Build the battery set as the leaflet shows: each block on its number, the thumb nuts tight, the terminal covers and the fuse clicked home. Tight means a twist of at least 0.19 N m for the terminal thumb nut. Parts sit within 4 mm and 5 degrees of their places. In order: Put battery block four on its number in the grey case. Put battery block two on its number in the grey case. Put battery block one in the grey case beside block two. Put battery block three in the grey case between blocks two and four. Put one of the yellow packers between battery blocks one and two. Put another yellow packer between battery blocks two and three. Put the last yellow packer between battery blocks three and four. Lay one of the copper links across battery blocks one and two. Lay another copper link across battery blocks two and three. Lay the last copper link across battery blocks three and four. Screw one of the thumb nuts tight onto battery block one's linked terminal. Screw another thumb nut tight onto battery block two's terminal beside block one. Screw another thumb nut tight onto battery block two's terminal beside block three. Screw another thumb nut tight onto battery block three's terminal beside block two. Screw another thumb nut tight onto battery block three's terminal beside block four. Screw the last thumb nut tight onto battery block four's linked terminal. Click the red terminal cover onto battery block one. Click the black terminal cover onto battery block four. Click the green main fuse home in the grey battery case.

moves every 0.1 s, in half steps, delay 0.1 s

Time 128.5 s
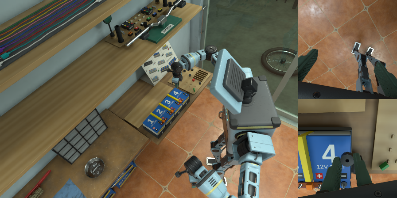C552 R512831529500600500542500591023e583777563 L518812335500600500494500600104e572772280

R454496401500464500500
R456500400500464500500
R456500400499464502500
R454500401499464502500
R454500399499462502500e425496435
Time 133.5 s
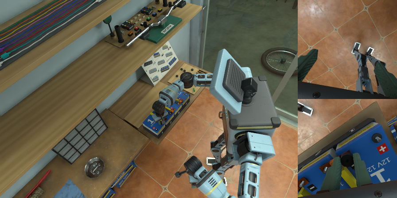C552 R474839447500600500408500461022e529783501 L518812335500600500494500600104e571772280

R500502500500618500500
R500502500500610500500
R500502500500570500500
hold
hold
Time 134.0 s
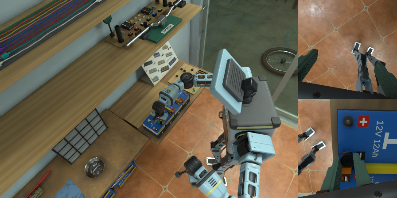C552 R474839447500600500411500545022e529783501 L518812335500600500494500600104e571772280

R500502500500500500500
hold
R500502500500500500510
R500502500500498500508
hold
hold
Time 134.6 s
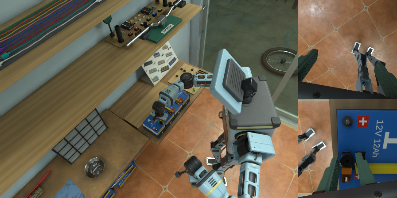C552 R475840447500600500411500545030e529784501 L518812335500600500494500600104e571772280

R500498500500492500500
R500498500500454500500
R500500500500410500500e499492502
R500500500500390500500
R500498500500388500500
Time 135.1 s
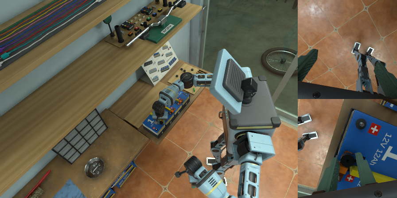C552 R475839447500600500401500512030e529783501 L518812335500600500494500600104e571772280

R500498500500386500500
R500500500500388500500e500494500
R500502500500386500500
R500500500500386500500
R500502500500386500500e500496500
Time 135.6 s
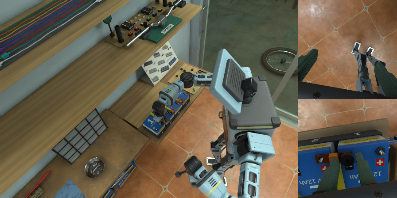C552 R475839447500600500451500413030e529782501 L518812335500600500494500600104e571772280

R500500500502388501500
R500500500502386501500
R500500500500386500500
R500500500500388500500e499496502
R500500500500386500500
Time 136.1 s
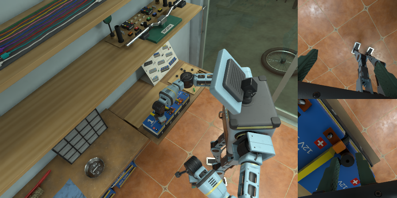C552 R474839447500600500553500415030e529782501 L518812335500600500494500600104e571772280

R500500500500386500500
R500500500500386500500e500496500
R500500500500386500500
R500500500500388500500
R500502500502386501500e500496500
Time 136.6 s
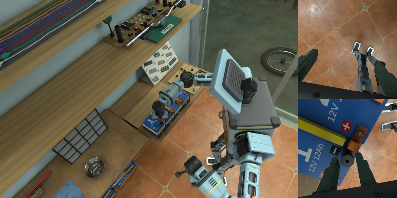C552 R475839447500600500600500506030e529781501 L518812335500600500494500600104e571772280

R500500500501386503500
R500498500500388500500
R500500500500396500500
R500502500500434500500e501496498
R500500500500476500470
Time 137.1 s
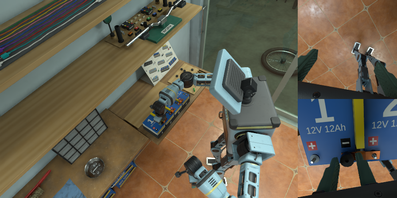C552 R475839447500600500549500587030e529781501 L518812335500600500494500600104e571772280

hold
hold
hold
R500502500500510500500
R500502500500550500500
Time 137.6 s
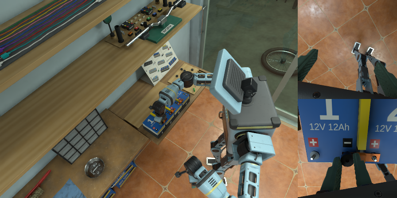C552 R474839447500600500545500589022e529780501 L518812335500600500494500600104e571772280

R500502500500594500500
R500502500500614500500e499500502
R500502500498618499500
R500502500498618499500
R500502500500618500500e502500501
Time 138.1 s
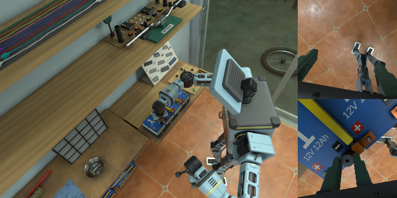C552 R474839447500600500598500518022e529781501 L518812335500600500494500600104e571772280

R500502500500618500500
R500502500498618499500
R500502500498618499500e501500503
R500502500500618500500
R500502500500620500500
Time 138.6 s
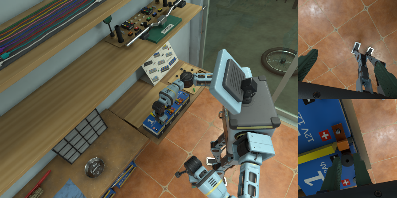C552 R474839447500600500560500420022e529781501 L518812335500600500494500600104e571772280

R500500500498618499500
R500500500498618499500e501500503
R500500500498618499500
R500500500498618499500
R500500500498618499500
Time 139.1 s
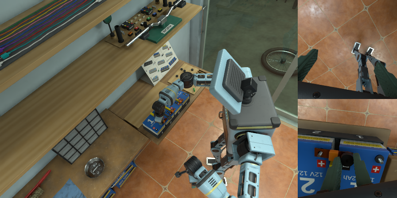C552 R474839447500600500454500411022e529782501 L518812335500600500494500600104e571772280

R500500500498616499500e501500503
R500500500500618500500
R500500500499620502500
R500500500499612502500e500502504
R500500500500568500500
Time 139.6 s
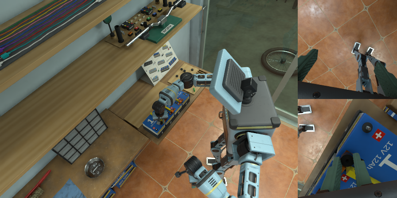C552 R474839447500600500400500502022e529783501 L518812335500600500494500600104e571772280

hold
R500500500499504502500
hold
hold
R500500500500500500510
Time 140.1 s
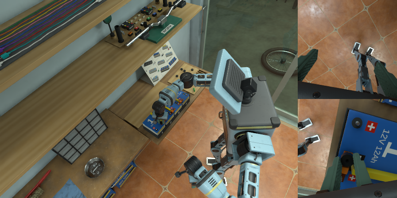C552 R474839447500600500402500522022e529783501 L518812335500600500494500600104e571772280

R500500500500500500508
hold
hold
R500500500500492500500
R500500500500452500500
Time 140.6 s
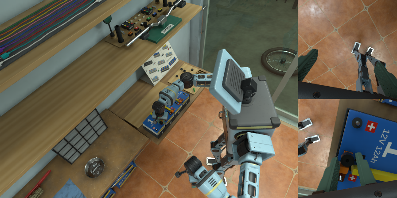C552 R474839447500600500402500521030e529783501 L518812335500600500494500600104e571772280

R500500500500410500500
R500500500500390500500e502494501
R500500500499386502500
R500500500499386502500
R502504501500386500500e500496500
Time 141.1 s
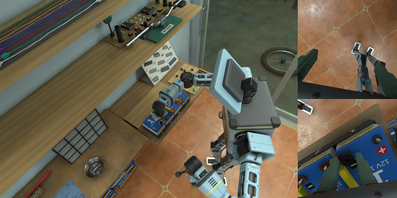C552 R474839447499600499421499438030e529782501 L518812335500600500494500600104e571772280

R499500502502386501500
R497498501502388501500
R500502500500388500500
R501500498500386500500e498496499
R500500500502386501500
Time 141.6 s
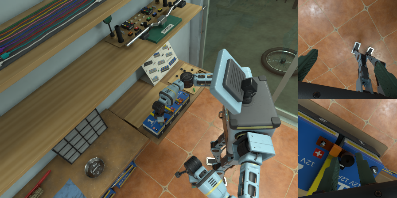C552 R474839447500600499516499401030e529782501 L518812335500600500494500600104e571772280

R500498500502386501500
R500500500500386500500e500496500
R500500500500388500500
R500500500500388500500
R500500500500388500500
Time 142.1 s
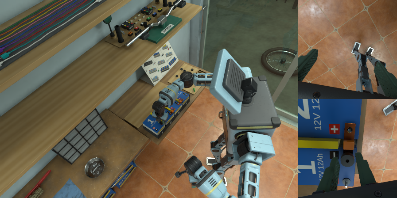C552 R474839447500600500591500458030e529781501 L518812335500600500494500600104e571772280

R500500500502386501500e500494500
R500500500502386501500
R500500500500386500500
R500500500500386500500e499498502
R500500500500386500500
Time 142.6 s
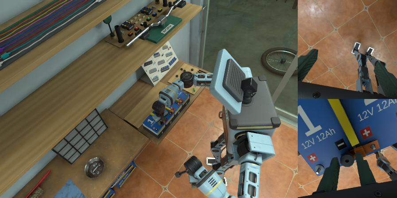C552 R475839447500600500574500567030e529781501 L518812335500600500494500600104e571772280

R500500500500394500500
R500500500500432500500
R500500500500478500470
hold
hold
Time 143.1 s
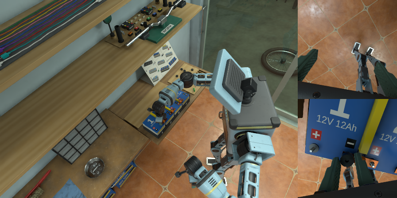C552 R475839447500600500521500598023e529781501 L518812335500600500494500600104e571772280

hold
R499500502500508500500
R499500502500548500500e502494501
R499500502500594500500
R499500502500616500500
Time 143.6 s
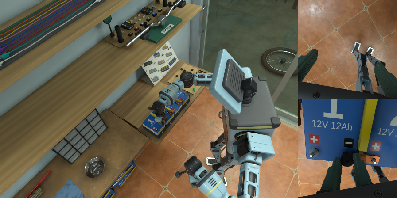C552 R475839447500600500545500589022e529781501 L518812335500600500494500600104e571772280

R499500502500618500500e499500502
R499500502500618500500
R499500502500618500500
R499500502500620500500e502498501
R499500502500618500500
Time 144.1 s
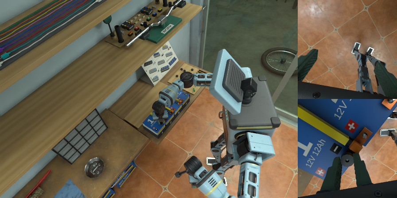C552 R474839447500600500600500499022e529781501 L518812335500600500494500600104e571772280

R499500502500618500500
R501500503500618500500
R502500501500618500500e501498503
R502500501500618500500
R502498501500616500500
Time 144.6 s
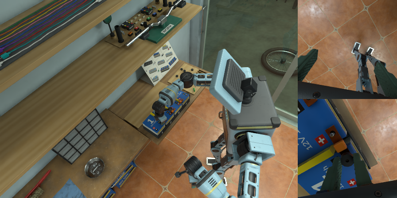C552 R474839447500600500543500410022e529781501 L518812335500600500494500600104e571772280

R502498501500618500500e499500502
R502498501500620500500
R502498501500618500500
R502498501500618500500e502500501
R500498500498618499500
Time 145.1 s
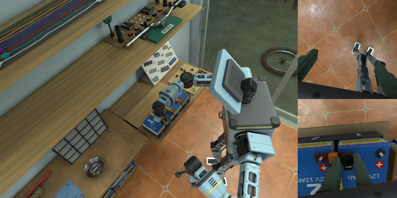C552 R474839447500600500438500421022e529782501 L518812335500600500494500600104e571772280

R500498500500620500500
R500498500500610500500e499498502
R500498500500568500500
R500498500500524500500
hold
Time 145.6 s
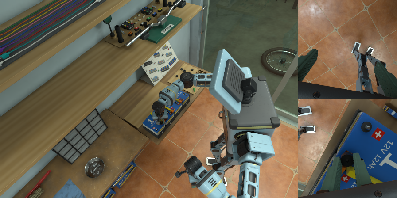C552 R474839447500600500400500496022e529782501 L518812335500600500494500600104e571772280

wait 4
R500496500
hold
hold
R500496500499500502510
R500496500499500502508
hold
hold
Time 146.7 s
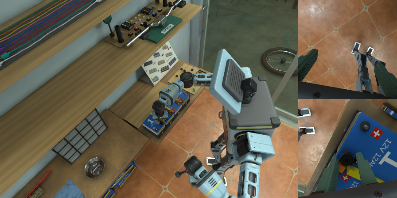C552 R474839447499600500400499496032e529782501 L518812335500600500494500600104e571772280

R500502500501474498500
R500500500500428500500
R500500500500398500500
R502500501500388500500e501494498
R500500500500386500500
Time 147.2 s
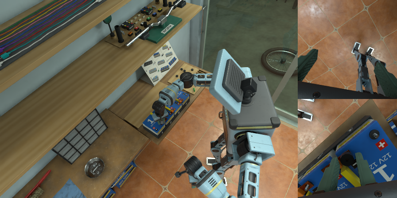C552 R474839447500600500412500453030e529783501 L518812335500600500494500600104e571772280

R500498500502388501500
R500504500502386501500
R500500500500386500500e499494502
R500498500500386500500
R500498500500388500500
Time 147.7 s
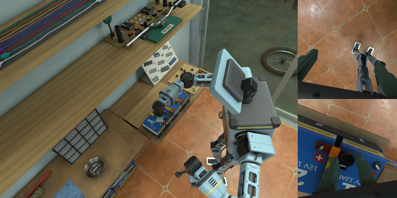C552 R475839447500600500500500400030e529782501 L518812335500600500494500600104e571772280

R500500500500388500500e500496500
R500500500500388500500
R500498500499386502500
R500500500500386500500
R500500500502386501500e499494497
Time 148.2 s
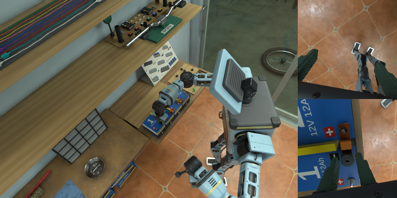C552 R475839447500600499587500451030e529781501 L518812335500600500494500600104e571772280

R500500500502388501500
R500500500500386500500
R500500500500386500500e500498500
R498500499499386502500
R500498500500388500500
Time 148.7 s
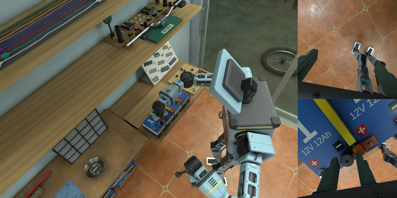C552 R475839447500600500584500554030e529781501 L518812335500600500494500600104e571772280

R502502501500388500500e500496500
R500500500500386500500
R498498499500412500500
R500500500500456500500
R500500500499490502470
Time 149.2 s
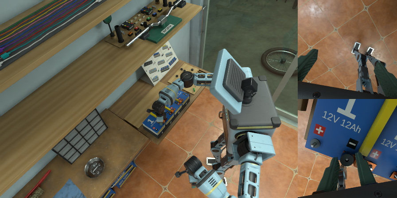C552 R474839447500600500501500600030e529780501 L518812335500600500494500600104e571772280

hold
hold
hold
R499500502500526500500
R499500502501574498500
